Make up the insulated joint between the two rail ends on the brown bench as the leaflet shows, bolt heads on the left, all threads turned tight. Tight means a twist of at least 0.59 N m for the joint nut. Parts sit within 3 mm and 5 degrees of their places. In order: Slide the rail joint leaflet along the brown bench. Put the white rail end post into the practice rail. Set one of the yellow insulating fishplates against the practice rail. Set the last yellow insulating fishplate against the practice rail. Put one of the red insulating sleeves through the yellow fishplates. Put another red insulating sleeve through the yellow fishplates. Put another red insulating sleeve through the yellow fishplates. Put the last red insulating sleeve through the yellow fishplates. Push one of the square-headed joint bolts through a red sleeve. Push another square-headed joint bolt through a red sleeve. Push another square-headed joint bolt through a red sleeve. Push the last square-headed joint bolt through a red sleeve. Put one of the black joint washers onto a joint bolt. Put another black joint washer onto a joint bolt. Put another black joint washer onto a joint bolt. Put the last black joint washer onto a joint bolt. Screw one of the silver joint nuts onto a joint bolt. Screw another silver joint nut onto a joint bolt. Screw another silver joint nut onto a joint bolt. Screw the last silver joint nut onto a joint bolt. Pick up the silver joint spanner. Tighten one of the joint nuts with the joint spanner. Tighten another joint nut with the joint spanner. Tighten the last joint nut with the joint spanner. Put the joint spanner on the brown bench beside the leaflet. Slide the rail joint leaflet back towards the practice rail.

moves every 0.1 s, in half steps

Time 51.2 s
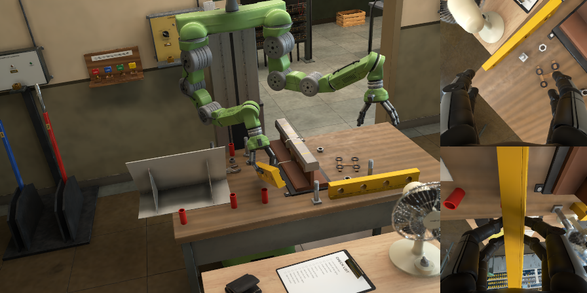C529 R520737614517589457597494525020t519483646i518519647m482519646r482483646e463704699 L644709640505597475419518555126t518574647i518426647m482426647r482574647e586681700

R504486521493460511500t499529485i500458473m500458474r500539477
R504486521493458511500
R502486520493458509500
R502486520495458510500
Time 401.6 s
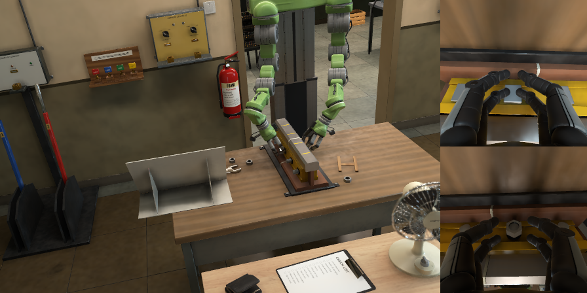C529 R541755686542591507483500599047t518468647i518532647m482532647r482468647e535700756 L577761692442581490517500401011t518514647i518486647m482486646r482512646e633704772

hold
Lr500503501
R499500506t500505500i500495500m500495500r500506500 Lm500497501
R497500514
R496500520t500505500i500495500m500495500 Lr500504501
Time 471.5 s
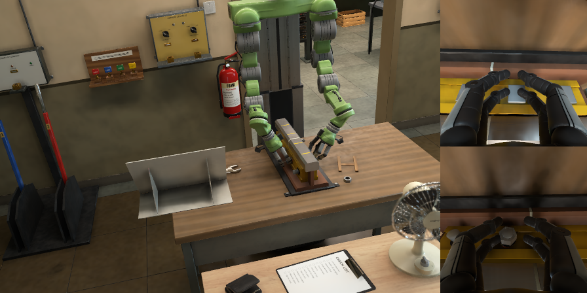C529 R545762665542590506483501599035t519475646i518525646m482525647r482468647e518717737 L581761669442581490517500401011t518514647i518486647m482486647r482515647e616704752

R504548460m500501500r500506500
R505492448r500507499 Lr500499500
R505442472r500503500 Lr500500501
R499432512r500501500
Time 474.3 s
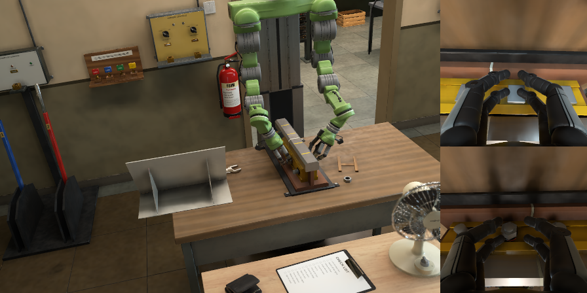C529 R546756665542591506483501599035t519475646i518526646m482525646r482473647e518715735 L581761668442581490516500401011t518514647i518486647m482486647r482515647e616704752

R497570512m500499500
R503560472
R507520450r500508499
R506462460r500504500
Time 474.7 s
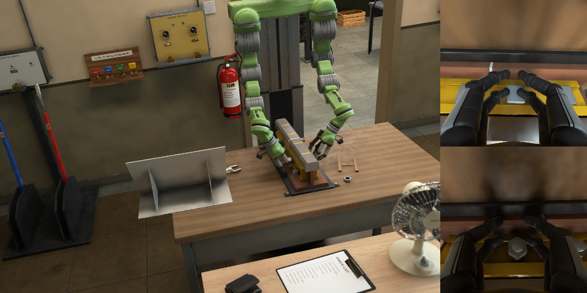C529 R547765658542590508483499598035t519475646i518526646m482526647r482474646e518716732 L581761668442581490517500401011t518514647i518486647m482486647r482514646e616704752

R501432492r500501500
R493440531 Lr500502501
R488480555m500492498
R489540547
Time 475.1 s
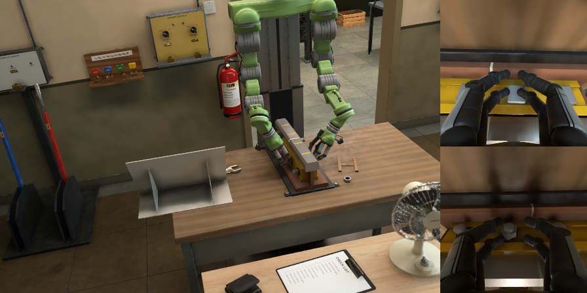C529 R546757665542591506483501599035t519475646i518526646m482525646r482473646e518715735 L581761668442581490516500401011t518514647i518486647m482486647r482515647e616704752

R495568512m500499500
R501560472
R507522452r500510499
R506460460r500504500
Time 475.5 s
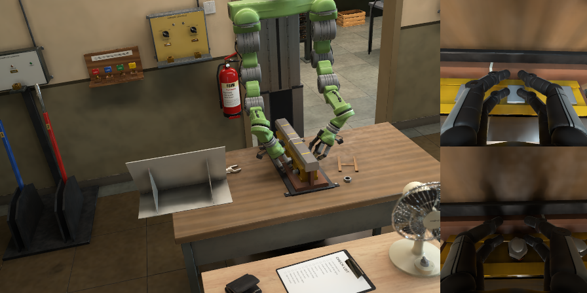C529 R547765659542590508483499598035t519475646i518526646m482526647r482475646e518716732 L581761668442581490517500401011t518514647i518486647m482486647r482514646e616704752

R501432494 Lr500501501
R495440532
R488482555m500492498
R489540545
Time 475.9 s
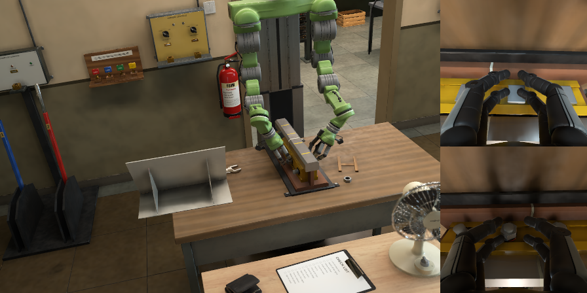C529 R546757665542591506483501599035t519475646i518526646m482525646r482473647e518715735 L581761668442581490516500401011t518514647i518486647m482486647r482515647e616704752

R495568512m500499500 Lr500501501
R503560474m500501500
R507522452r500511499 Lr500500501
R506462460r500505499
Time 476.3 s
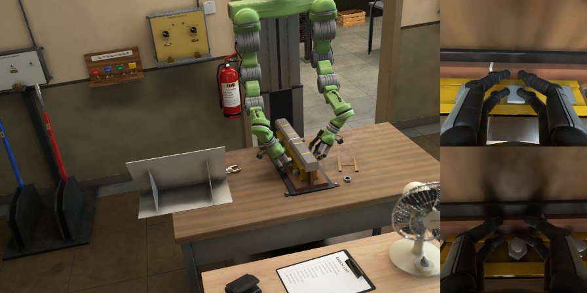C529 R547764659542590508483500598035t519475646i518526646m482527647r482475647e518716732 L581761668442581490517500401011t518514647i518486647m482486647r482513647e616704752

R501432492r500501499 Lr500501501
R495440532m500496499r500499500 Lr500502501
R488478555m500491498
R489538545 Lr500502501
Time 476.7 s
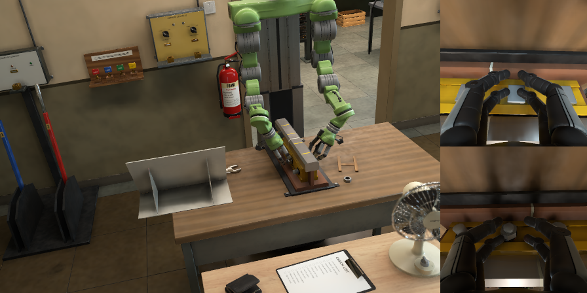C529 R546756664542591506483501599035t519475646i518526646m482525646r482472647e518715735 L581761668442581490516500401011t518514647i518486647m482486647r482514647e616704752

R495568512m500499500
R500566476
R507528454r500512499
R508460459
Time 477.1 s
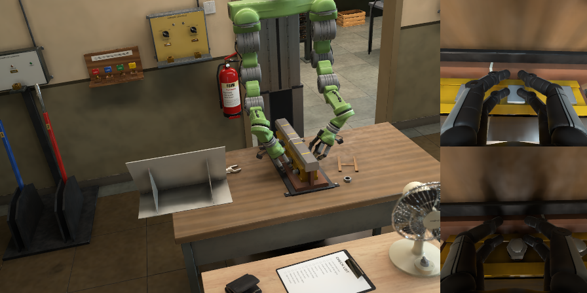C529 R547764658542590508483500598035t519475646i518526646m482526646r482474646e518716732 L581761668442581490517500401011t518514647i518486647m482486647r482514646e616704751

R501432492r500501500 Lr500501501
R493440531
R488480555m500491498
R491540545 Lr500502501
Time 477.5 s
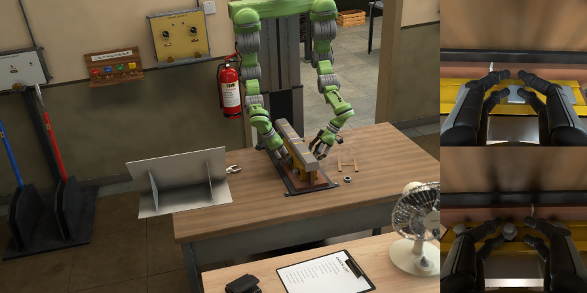C529 R546756664542591506483501599035t519475646i518526646m482526646r482472647e518715735 L581761668442581490516500401011t518514647i518486647m482486647r482515647e616704752

R497568512m500499500
R500566478
R505524452r500512499 Lr500499500
R506462458
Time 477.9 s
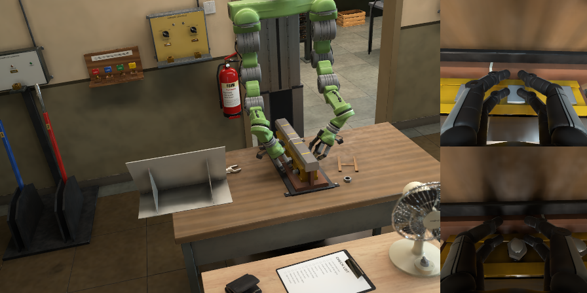C529 R547765658542590508483500598035t519475646i518526646m482527647r482474647e518716732 L581761668442581490517500401011t518514647i518486647m482486647r482514646e616704751

R503432492r500502500
R495438532
R488480555m500490498r500499500 Lr500502501
R489540545m500496499
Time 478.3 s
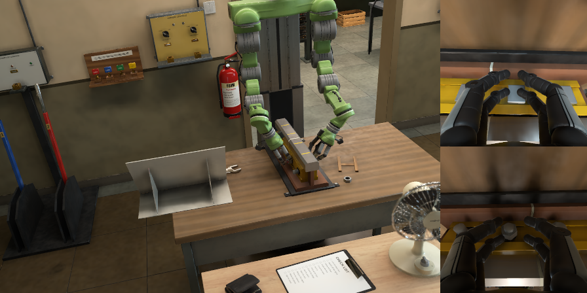C529 R546756663542591507483501599035t519475646i518526646m482526647r482475647e518715735 L581761668442581490516500401011t518514647i518486647m482486647r482514647e616704752

R495570512m500499500
R500568478r500503501
R502548462m500501500r500502504
R506466456 Lr500499500
